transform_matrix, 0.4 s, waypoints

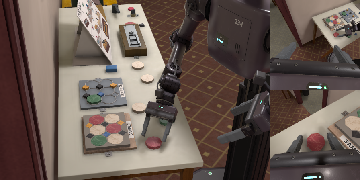R 433 -28 891, 65 44 -62, 56 -83 0, 71. L 496 371 1248, 37 -64 -68, -86 -51 1, 110. Base. Camera 1148 917 1920, -46 -68 -57, -83 55 0
right matrix: 0.513 0.556 0.654 0.433 0.346 -0.831 0.436 -0.028 0.786 0.003 -0.619 0.891; gripper: 0.071
left matrix: 0.357 -0.857 0.371 0.496 -0.575 -0.515 -0.636 0.371 0.736 0.013 -0.677 1.248; gripper: 0.110
base: 0.000 0.000 0.000

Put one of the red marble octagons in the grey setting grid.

right matrix: 0.513 0.556 0.654 0.433 0.346 -0.831 0.434 -0.028 0.785 0.004 -0.619 0.875
left matrix: 0.357 -0.857 0.371 0.496 -0.574 -0.515 -0.637 0.371 0.737 0.014 -0.676 1.248
